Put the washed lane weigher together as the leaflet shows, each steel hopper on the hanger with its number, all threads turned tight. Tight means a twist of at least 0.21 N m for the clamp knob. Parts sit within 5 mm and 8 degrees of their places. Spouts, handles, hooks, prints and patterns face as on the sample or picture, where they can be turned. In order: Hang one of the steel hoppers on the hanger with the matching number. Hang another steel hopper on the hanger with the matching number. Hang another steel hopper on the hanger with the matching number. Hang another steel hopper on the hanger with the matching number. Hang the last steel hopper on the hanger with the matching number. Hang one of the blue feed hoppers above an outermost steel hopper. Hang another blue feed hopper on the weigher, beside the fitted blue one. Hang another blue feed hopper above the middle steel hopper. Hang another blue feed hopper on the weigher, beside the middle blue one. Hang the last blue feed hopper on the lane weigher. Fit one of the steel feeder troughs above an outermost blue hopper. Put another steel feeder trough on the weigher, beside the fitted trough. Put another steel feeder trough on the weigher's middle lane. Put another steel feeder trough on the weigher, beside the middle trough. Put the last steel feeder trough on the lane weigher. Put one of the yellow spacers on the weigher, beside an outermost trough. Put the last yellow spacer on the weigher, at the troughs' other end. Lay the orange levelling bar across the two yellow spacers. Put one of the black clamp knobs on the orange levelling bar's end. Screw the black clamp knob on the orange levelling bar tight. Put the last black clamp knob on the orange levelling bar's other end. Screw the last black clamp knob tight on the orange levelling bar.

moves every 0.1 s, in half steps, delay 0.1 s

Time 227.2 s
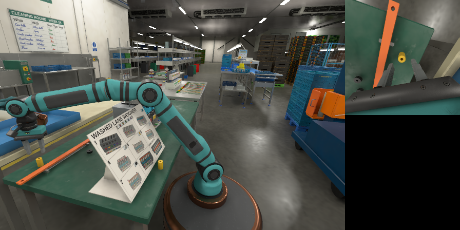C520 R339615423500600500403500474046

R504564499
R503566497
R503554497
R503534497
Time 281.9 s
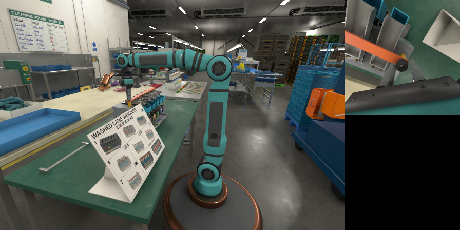C520 R431568513501600500560500420039

R501498499500344500500
R501498499500348500500
R504498499500374500500
R506498500500406500500
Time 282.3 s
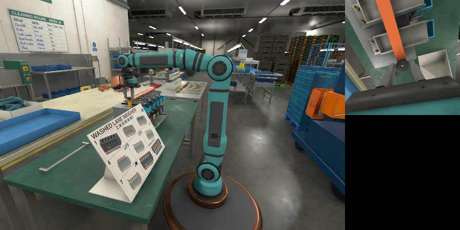C520 R431568513500600501599500489039

R506498500501444499500
R504498499
hold
R503498497500498500477
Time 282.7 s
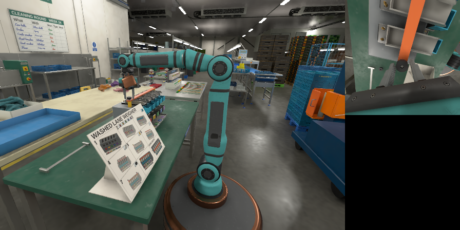C520 R431568513500600501598500521039

hold
hold
R504498499500500500500
R504498499500504500500
R504498499500524500500
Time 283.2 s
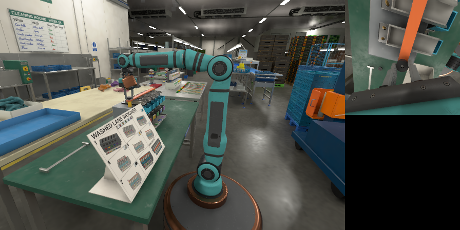C520 R431568513500600501598500522029

R504498499500552500500
R504498499500590500500
R504498499500622500500
R504498499500644500500
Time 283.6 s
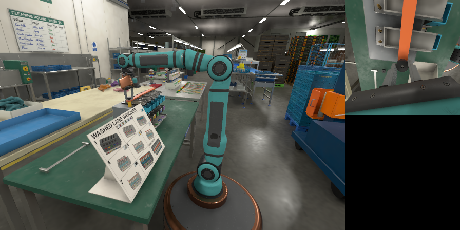C520 R431569513500600501600500494029

R504498499500654500500
R504498499500658500500
R506498497500660500500
R506498497500660500500
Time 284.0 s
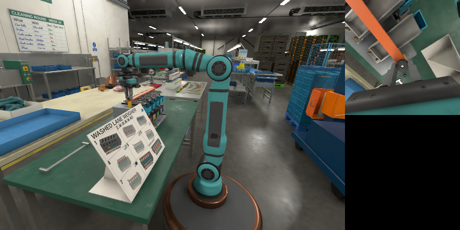C520 R431569513501600500566499425029

R506498497500660500500
R506498497500660500500
R506498497500660500500
R506498497500660500500
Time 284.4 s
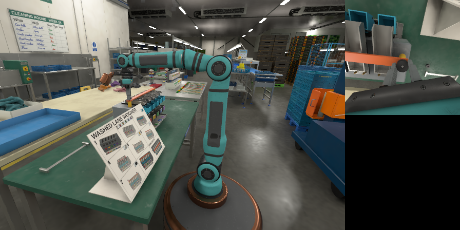C520 R431569513501600499488499401029

R504498496500660500500
R504498496500660500500
R504496496500660500500
R504496496500658500500
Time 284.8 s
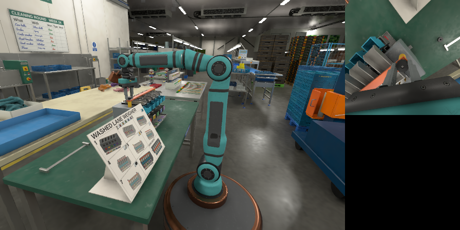C520 R431569513500600499419500442029

R504496496500658500500
R504496496500658500500
R504496496500660500500
R504496496500660500500
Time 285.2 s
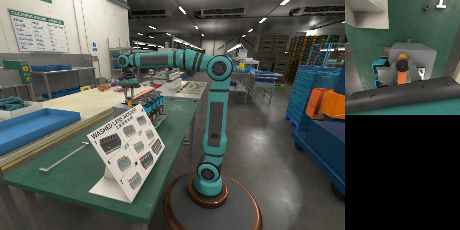C520 R431569513499600499402500521029

R504496496500660500500
R504496496500660500500
R504496496500656500500
R503496497500638500500
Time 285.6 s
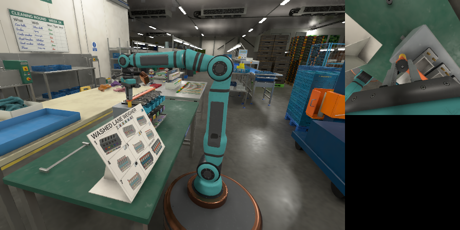C520 R431569513499600500450499587029

R503496497499612499500
R503496497499572499500
R503496497500540500500
hold
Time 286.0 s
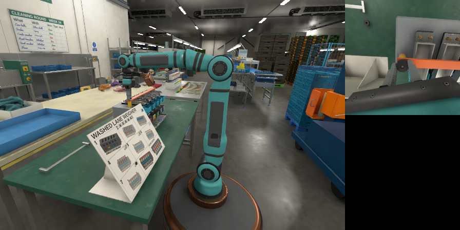C520 R431569513499600500505500600029

hold
hold
hold
R503496497500500500510
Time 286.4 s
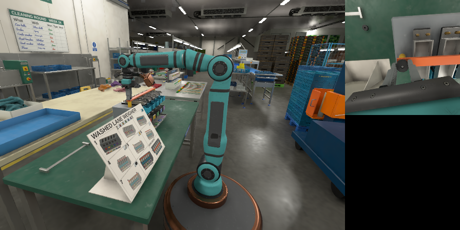C520 R431569513499600501509499600029

hold
hold
hold
R501498499500496500500
R503498497500484500500
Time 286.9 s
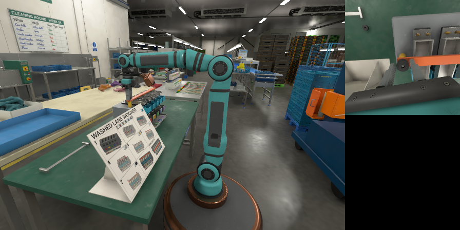C520 R431569513499600501509499600039

R503498497500468500500
R503498497500444500500
R501498499500422500500
R503498500500394500500
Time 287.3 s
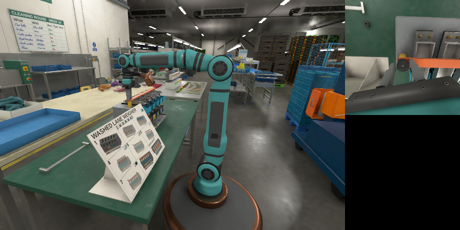C520 R431569513499600500492500600039

R503496500500374500500
R503496497500358500500
R503496497500350500500
R503498497501344501500
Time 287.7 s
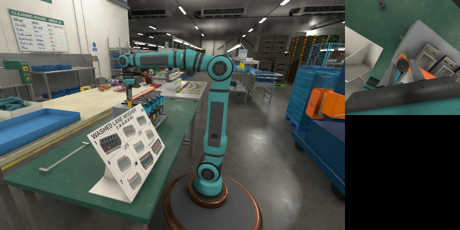C520 R431569513500600499433500574039

R501498499501344501500
R501498499501342501500
R503496497501344501500
R503498497500342500500
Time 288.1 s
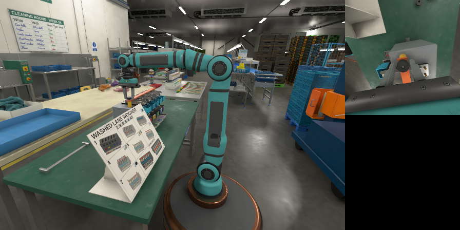C520 R431569513500600499400500501039

R504496499500344500500
R503498500500342500500
R503498500499344501500
R503498500499342501500
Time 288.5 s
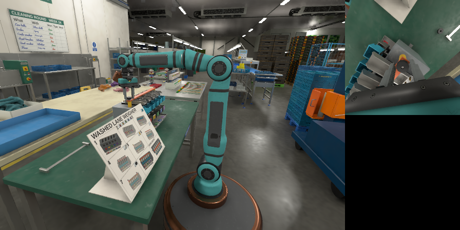C520 R431569513501600500432500427039

R503496497499344501500
R503496497500342500500
R503496497500344500500
R503498500500344500500
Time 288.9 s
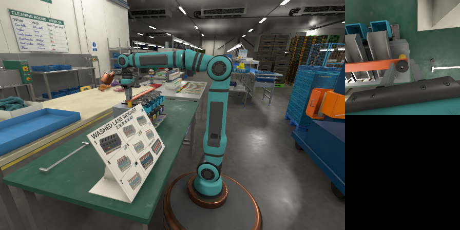C520 R432569513501600500508500400039

R503498500500344500500
R503498500500342500500
R501498499500342500500
R501498499499342499500
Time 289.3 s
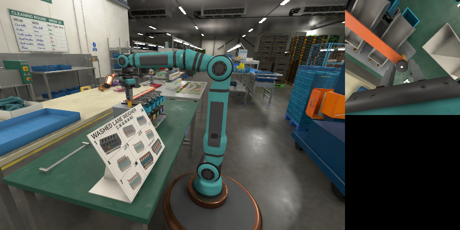C520 R432569513500600501585500447039

R501498499499344499500
R501498499499344499500
R501498499500348500500
R501498499500374500500
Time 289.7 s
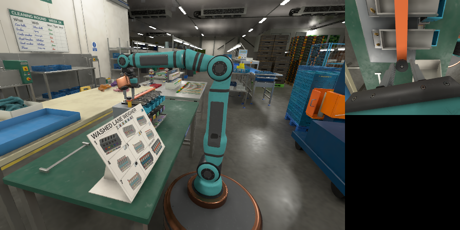C520 R431569513500600501599500516039

R503498500500406500500
R503498500500444500500
hold
R503498497
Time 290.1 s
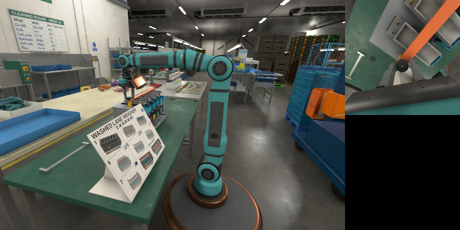C520 R431569513500600500578500562039

R503498497501498499477
hold
hold
R504498499500500500500
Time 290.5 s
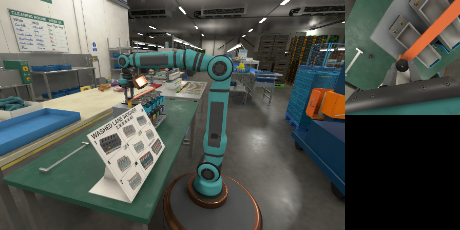C520 R431569513500600501577500564029

R504498499500504500500
R504498499500528500500
R504498499500558500500
R504498499500596500500
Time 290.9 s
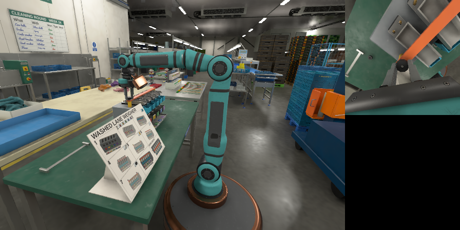C520 R431569513500600501583500556029

R504498499500626500500
R504498499500646500500
R504498499500656500500
R504498499500658500500
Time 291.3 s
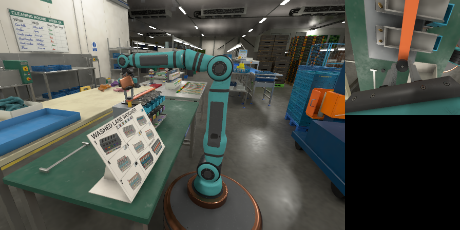C520 R431569513500600501600500490029

R504498499500658500500
R504498499500658500500
R504498499500660500500
R506496497500660500500
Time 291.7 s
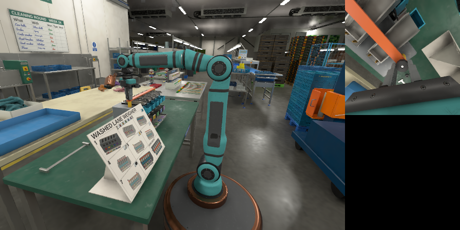C520 R431569513501600500560500420029

R506496497500660500500
R506496497500660500500
R506496497500660500500
R506496497500660500500
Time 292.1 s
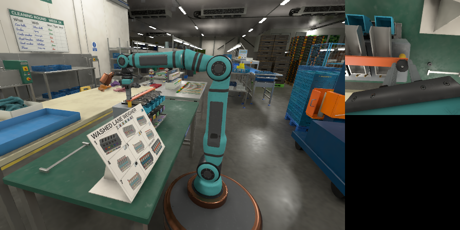C520 R431569513501600500481500402029

R506496497500658500500
R507496496500658500500
R507496496500658500500
R506496495500660500500
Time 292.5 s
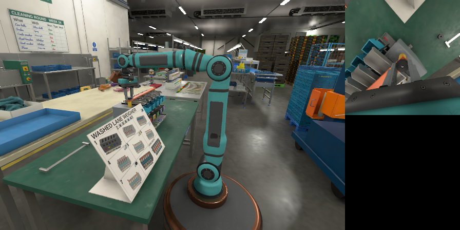C520 R431569513500600499415500448029

R504496496500660500500
R504496496500660500500
R504496496500658500500
R504496496500658500500
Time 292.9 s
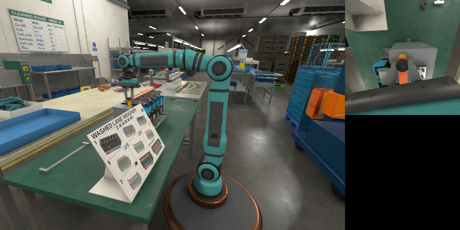C520 R431569513500600499404500528029

R504496496500658500500
R504496496500660500500
R503496497500656500500
R503496497500642500500
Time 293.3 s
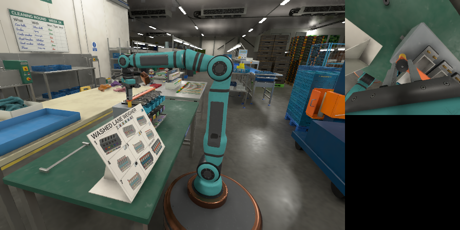C520 R431569513499600500456500590029

R503496497500618500500
R503496497500580500500
hold
hold
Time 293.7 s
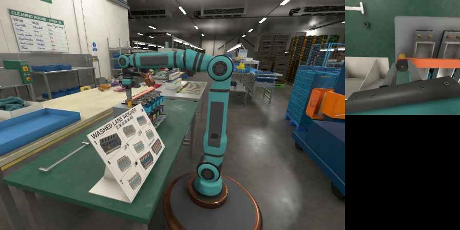C520 R431569513499600500507500600029

hold
hold
hold
R503496497500500500510
hold
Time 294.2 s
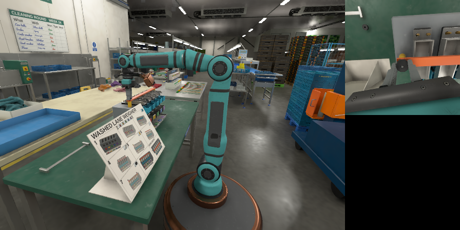C520 R431569513499600500509500600033

hold
hold
R501498499500498500500
R501496499500486500500
R501496499500468500500
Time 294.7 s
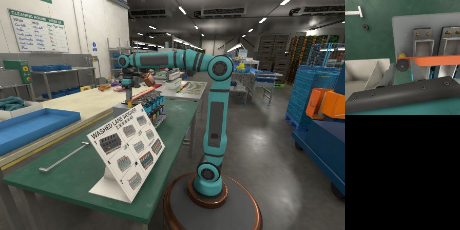C520 R431569513499600500508500600039

R501496499500444500500
R503498497500422500500
R503498497501394501500
R503498497501374501500
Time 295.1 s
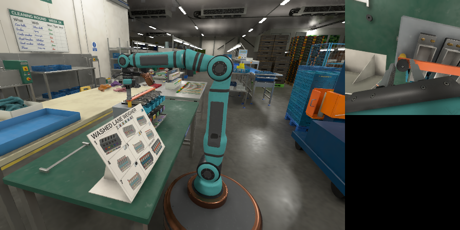C520 R431569513500600500473500596039

R501498499501358501500
R503498500500350500500
R503498500500344500500
R504498499500342500500
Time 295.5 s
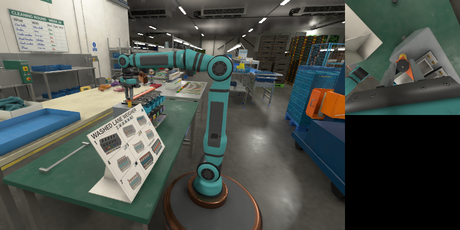C520 R431569513500600499409501541039

R503496497501342501500
R503496497501344501500
R503496497501344501500
R503498497501344501500
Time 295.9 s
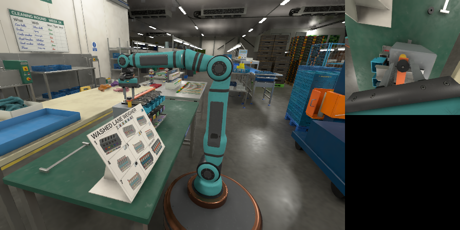C520 R432569513501600499405500470039

R501498499499342501500
R503498500499342501500
R503498500500342500500
R503496500500344500500
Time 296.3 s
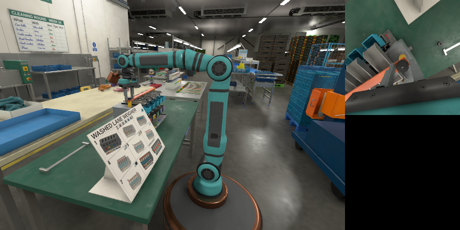C520 R431569513501600499458500409039

R503496497500344500500
R501496499500344500500
R501498499499344501500
R503498500499342501500
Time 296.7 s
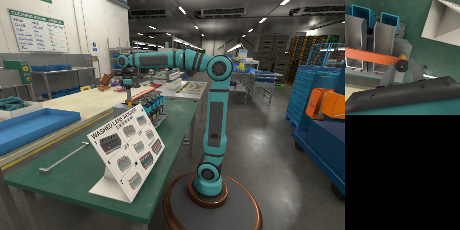C520 R431569513501600501538500407039

R503498500500342500500
R503498500500342500500
R501498499500344500500
R503498497499344499500
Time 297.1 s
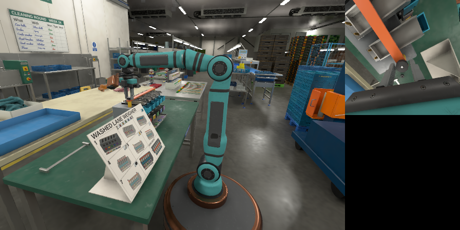C520 R431569513500600501594500466039

R503498497500344497500
R503498497501348499500
R501498499501374499500
R501498499500406500500
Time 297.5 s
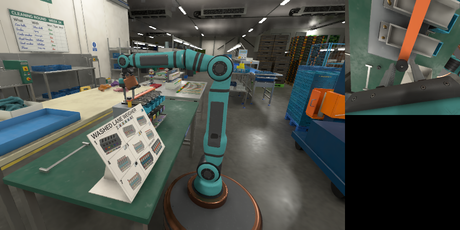C520 R432569513500600501590500543039

R501498499500444500500
hold
hold
R504498499500498500477
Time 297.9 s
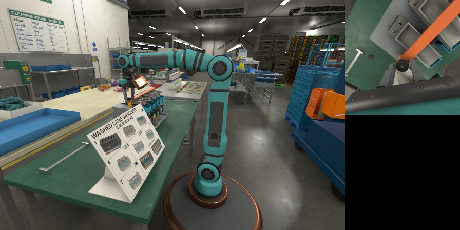C520 R431569513500600500577500564039

hold
hold
hold
R503498500500504500500
R503498500500528500500
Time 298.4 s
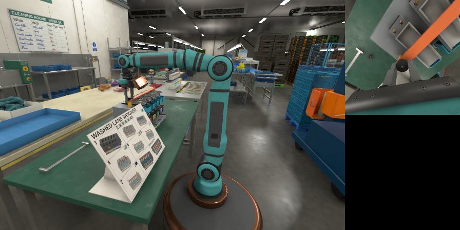C520 R431569513500600500577500564029

R503498500500558500500
R503498500500596500500
R504498499500626500500
R504498499500646500500
